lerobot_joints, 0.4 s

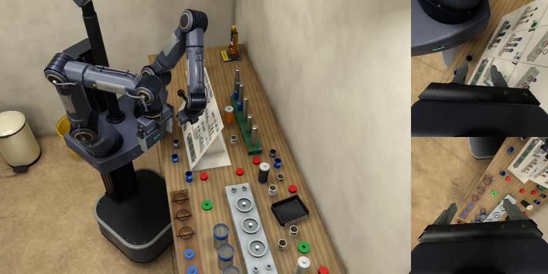R joints -45 18 -25 80 -11 91 21, 425 -133 434, 0 0 -100, 0 100 0, 110. L joints -1 27 16 123 -25 68 23, 265 171 184, -44 13 -89, 27 96 1, 52. Torso joints 573. Base. Camera 1163 -708 1416, -45 51 -73, 76 65 -2
{"right_j1.pos": -45.1, "right_j2.pos": 17.5, "right_j3.pos": -25.3, "right_j4.pos": 80.0, "right_j5.pos": -11.4, "right_j6.pos": 91.1, "right_j7.pos": 20.8, "right_grip.pos": 100, "left_j1.pos": -1.0, "left_j2.pos": 27.2, "left_j3.pos": 15.6, "left_j4.pos": 122.7, "left_j5.pos": -25.0, "left_j6.pos": 68.5, "left_j7.pos": 23.5, "left_grip.pos": 48, "t1.pos": 573.0, "forward.pos": 0.0, "left.pos": 0.0, "turn_left.pos": 0.0}

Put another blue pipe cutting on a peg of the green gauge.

{"right_j1.pos": -45.1, "right_j2.pos": 17.5, "right_j3.pos": -25.3, "right_j4.pos": 80.1, "right_j5.pos": -11.4, "right_j6.pos": 91.2, "right_j7.pos": 20.8, "right_grip.pos": 100, "left_j1.pos": -9.2, "left_j2.pos": 49.3, "left_j3.pos": 14.2, "left_j4.pos": 116.0, "left_j5.pos": -29.0, "left_j6.pos": 61.2, "left_j7.pos": 31.1, "left_grip.pos": 48, "t1.pos": 573.0, "forward.pos": 0.0, "left.pos": 0.0, "turn_left.pos": 0.0}
